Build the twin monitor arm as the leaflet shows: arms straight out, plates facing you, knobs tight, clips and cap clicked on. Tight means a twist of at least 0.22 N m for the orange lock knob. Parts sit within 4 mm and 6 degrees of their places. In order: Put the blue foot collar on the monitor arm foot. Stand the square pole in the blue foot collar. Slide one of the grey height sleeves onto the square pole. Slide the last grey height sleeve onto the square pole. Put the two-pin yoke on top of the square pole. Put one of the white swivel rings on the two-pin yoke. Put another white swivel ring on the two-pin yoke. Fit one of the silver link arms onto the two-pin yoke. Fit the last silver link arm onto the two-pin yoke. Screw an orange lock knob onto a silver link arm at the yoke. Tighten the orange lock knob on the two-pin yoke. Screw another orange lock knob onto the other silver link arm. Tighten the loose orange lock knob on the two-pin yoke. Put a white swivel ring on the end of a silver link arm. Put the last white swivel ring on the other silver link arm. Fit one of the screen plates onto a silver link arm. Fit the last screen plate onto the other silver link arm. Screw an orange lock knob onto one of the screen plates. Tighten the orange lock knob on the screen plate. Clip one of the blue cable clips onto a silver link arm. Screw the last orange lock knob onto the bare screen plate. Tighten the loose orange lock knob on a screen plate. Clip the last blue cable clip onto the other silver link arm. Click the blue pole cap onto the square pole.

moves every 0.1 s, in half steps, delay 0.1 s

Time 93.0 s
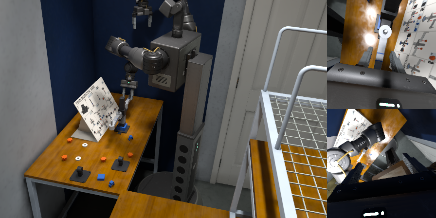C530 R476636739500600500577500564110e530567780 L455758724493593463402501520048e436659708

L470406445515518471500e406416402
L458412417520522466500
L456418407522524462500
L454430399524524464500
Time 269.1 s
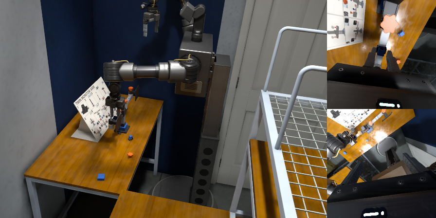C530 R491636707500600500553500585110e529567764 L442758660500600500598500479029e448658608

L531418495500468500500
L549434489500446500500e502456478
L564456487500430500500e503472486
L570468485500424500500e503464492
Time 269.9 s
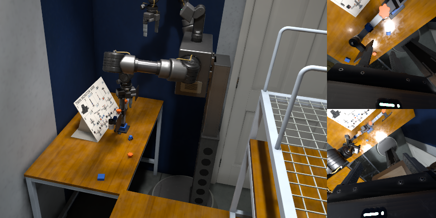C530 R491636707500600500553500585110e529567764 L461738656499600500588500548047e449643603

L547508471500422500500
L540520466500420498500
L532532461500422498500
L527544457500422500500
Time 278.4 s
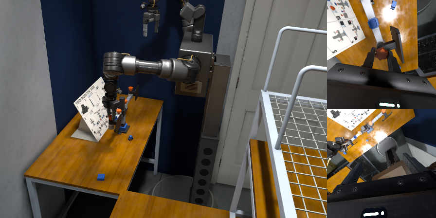C530 R491636707500600500553500585110e529567764 L439750643500600500564500423032e450642596

hold
hold
hold
L500500500500500500512
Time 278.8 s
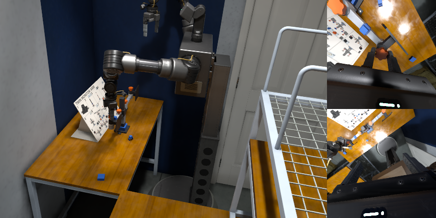C530 R491636707500600500553500585110e529567764 L439750643500600500536500407032e450640597

hold
hold
hold
L500500500502494500500
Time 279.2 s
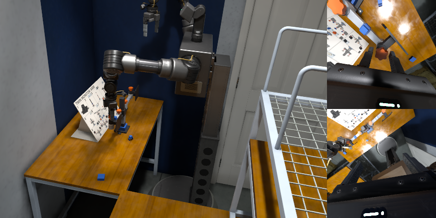C530 R491636707500600500553500585110e529567764 L439750643500600500536500407044e450640597

L500500500502458500500
L500500500500418500500
L500500498500392498500
L500500500500384500500
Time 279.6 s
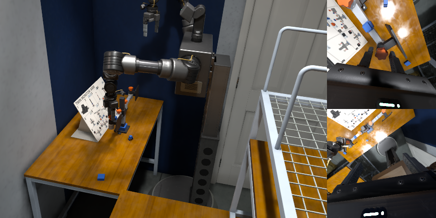C530 R491636707500600500553500585110e529567764 L439750643500600500558501418044e450642596

L500500500500382500500
L502500500500384500500e501516494
L500500500500386500500
L500498500500384500500
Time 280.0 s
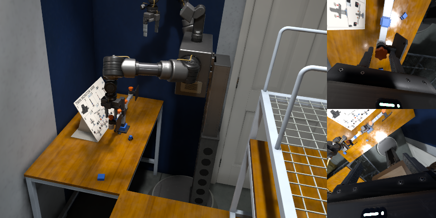C530 R491636707500600500553500585110e529567763 L439750643500600500598500482044e450646593

L500498500500384500500
L500500500500384500500
L500500500500384500500
L500502500500384500500e501518494
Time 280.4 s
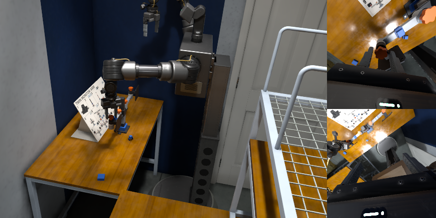C530 R491636707500600500553500585110e530568763 L439749643500600500583500556044e450649591

L500500500500384500500
L502500500500386500500
L502500500500384500500
L500500500500384500500e500512496
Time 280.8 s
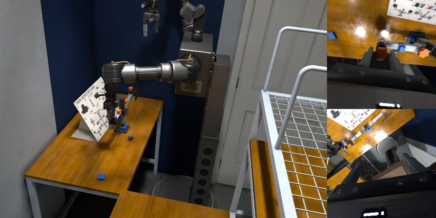C530 R491636707500600500553500585110e529567764 L439749643500600500520500598044e451653590

L500500500500384500500
L500500500500384500500
L502500500500384500500e500498500
L500500500500384500500
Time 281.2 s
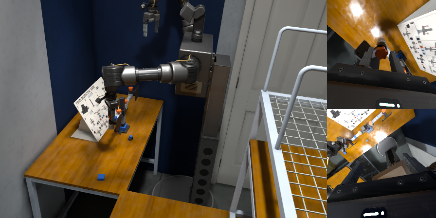C530 R491636707500600500553500585110e529567764 L439749643500600500446500584044e451656589

L500498502500386500500e500502500
L502500500500384500500e500500500
L500500500500384500500e500490502
L500498500502384500500
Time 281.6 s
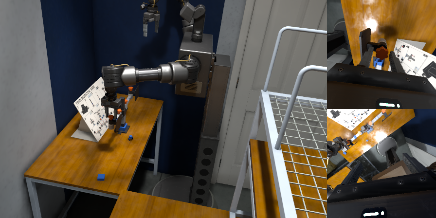C530 R491636707500600500553500585110e529567764 L439750643500600500403500523044e451656589

L500500500500386500500
L500500500500388500500e500498500
L500500500500404500500e497488506
L500500500500426500460
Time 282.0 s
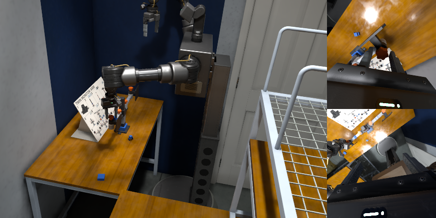C530 R491636707500600500553500585110e529567763 L439749643500600500410500457044e451656589

L500498500500458498460
L500500500500482500460
L500500500500496500460
hold
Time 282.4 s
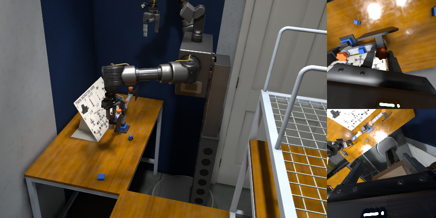C530 R491636707500600500553500585110e529567763 L439749643500600500437500423033e451655589

hold
L502500500500508500500
L502500500500542500500
L502500500500582500500
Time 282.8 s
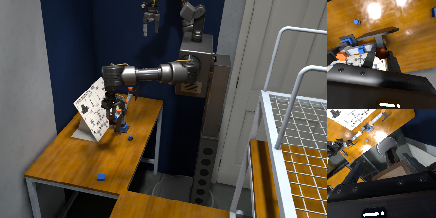C530 R491636707500600500553500585110e529567763 L439749643500600500436500423032e451655589

L500500500500608500500e497480506
L500500502500614500500
L500500502500614500500
L500500502500614500500
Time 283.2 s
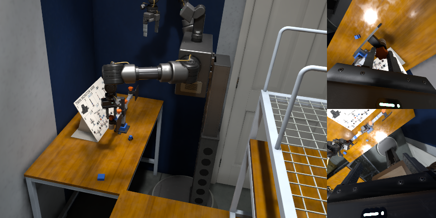C530 R491636707500600500553500585110e529567764 L439750642500600500403500475032e450653590

L500500502500614500500e499480510
Re502500500 L500500502500612500500
L502500500500614500500
L502500502500614500500
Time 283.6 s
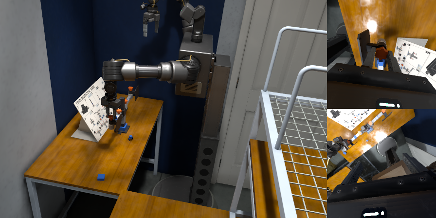C530 R491637707500600500553500585110e530568763 L439750642500600500413500548032e450649591

L500500500500614500500
L500500502500612500500e499480510
L500500500500612500500
L500500500500614500500
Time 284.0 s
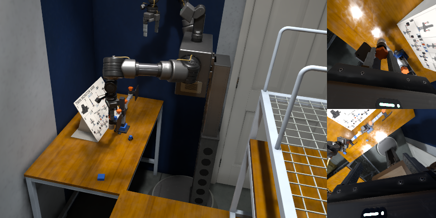C530 R491636707500600500553500585110e529567763 L439750643500600500470500595032e450646593

L502500500500614500500
L500500500500614500500e500498500
L502500500500612500500
L500502500500612500500e500502498
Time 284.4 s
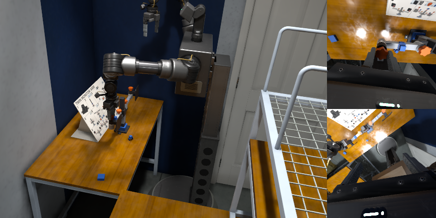C530 R491636707500600500553500585110e529567764 L439750643500600500544500590032e450643595

L500500500500616500500e500502498
L500500500500616500500
L500500500500614500500e500502502
L500500500500612500500e500504500
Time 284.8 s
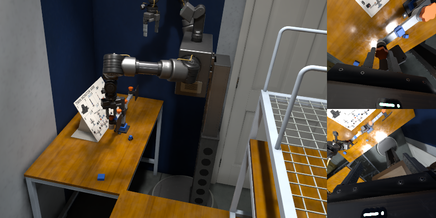C530 R491636707500600500553500585110e529567764 L439750643500600500594500535032e450643594

L500500500500614500500
L502502500500614500500e500502502
L502500500500614500500e500504500
L502500500500614500500
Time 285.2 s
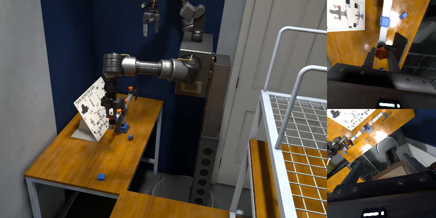C530 R491636707500600500553500585110e529567764 L439750643500600501592500462032e450643594

L500500500500614500500
L500500500500608500500
L500500502500574500500
hold
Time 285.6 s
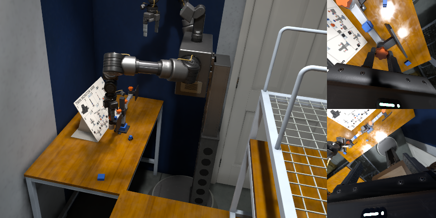C530 R491636707500600500553500585110e529567763 L439750642500600501541501409032e450642595

L500500500500506500500
hold
hold
L500500500500500500512
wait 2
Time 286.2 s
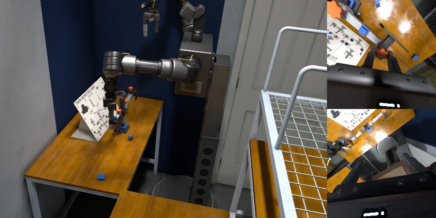C530 R491636707500600500553500585110e529567763 L439750643500600500528500404032e450641596

hold
hold
hold
hold
hold
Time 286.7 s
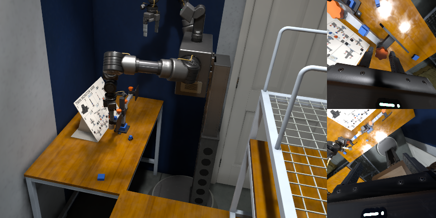C530 R491636707500600500553500585110e529567763 L439750643500600500528500404044e450642596

L502500500500476500500
L502500500500436500500
L500500500500402500500
L498500500500388500500e501516494
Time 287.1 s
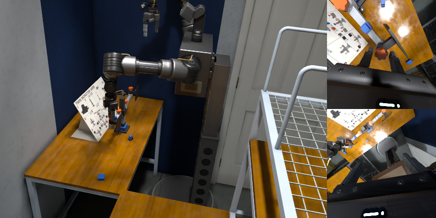C530 R491636707500600500553500585110e529567763 L439750643500600500552500414044e450643595

L500500500500384500500
L500500500500384500500
L500498500500384500500
L500500500500384500500
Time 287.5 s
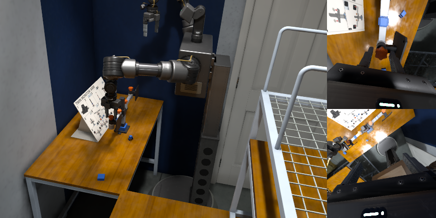C530 R491636707500600500553500585110e530568763 L439750643500600500597500474044e450646593

L502500500500384500500
L500500500500386500500e501518494
L500500500500384500500
L500500500500384500500
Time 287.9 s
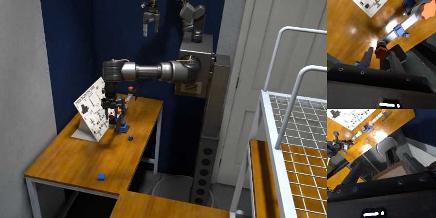C530 R491636707500600500553500585110e530568763 L439750643500600500587500549044e450650591

L500500500500384500500e501514494
L500500500500384500500
L500500500500384500500
L502502500500386500500
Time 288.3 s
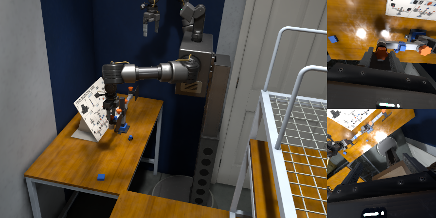C530 R491636707500600500553500585110e529567764 L439750643500600500527500596044e450653590

L500500502500384500500
L500500500500384500500e500512498
Re502502500 L500500500500384500500e500492500
L500498500500384500500
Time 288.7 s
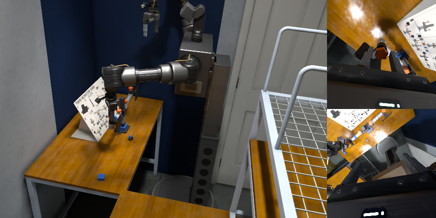C530 R491636707500600500553500585110e529567764 L439750643500600500453500588044e451657589

L500498500500384500500e500502500
L502500500500384498500e500498500
L500500500502384500500e498490502
L500500500500384500500
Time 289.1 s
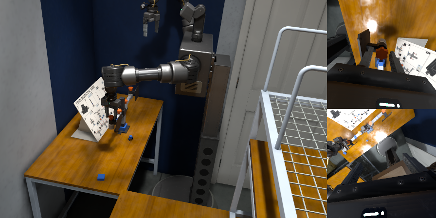C530 R491636707500600500553500585110e529567764 L439750643500600500405500530044e451656589

L502500500500384500500
L500500500500386500500e500498500
L500500500500396500500
L500498500500414500500
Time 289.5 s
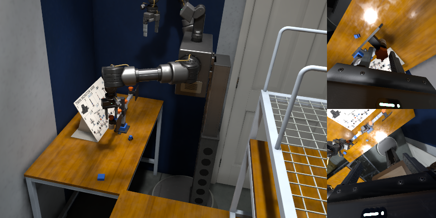C530 R491636707500600500553500585110e529567764 L439750643500600500410500456044e451657589

L502500500500440498460
L500500500500472500460e500500500
L500500500500492500460
L500500500500500500490
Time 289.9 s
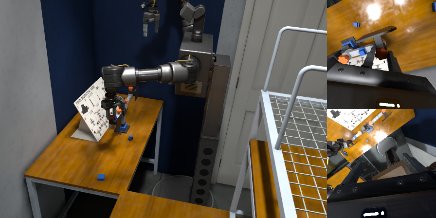C530 R491636707500600500553500585110e530567763 L439750643500600500431500428033e451657588

L500500500500524500490
L500500500500566500490
L500500500500602500500e497484506
L500500500500618500500
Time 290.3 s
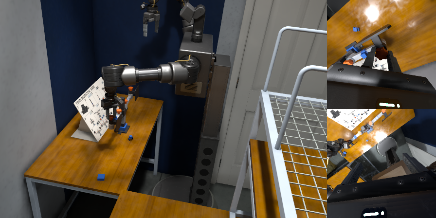C530 R491636707500600500553500585110e530567763 L439750643500600500414500448032e451656589

L502498502500620502500
L502498502500620502500e497478506
L500500500500620500500
L500500500500620500500
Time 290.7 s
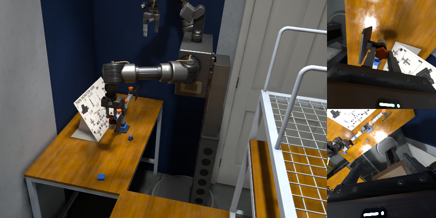C530 R491636707500600500553500585110e530567763 L439750643500600500403500526032e450652590

L500500500500620500500e499482508
L502500500500620500500
L500500502500620500500e499476512
L500500500500620500500
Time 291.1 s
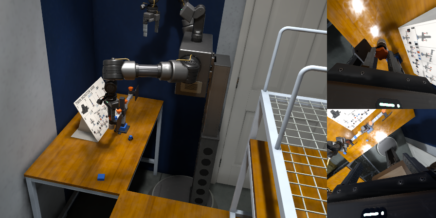C530 R491636707500600500553500585110e529567764 L439750642500600500451500587032e450649592

L500498502500622500500
L500500500500622500500
L500500500500620500500
L502500500500620500500e500492502
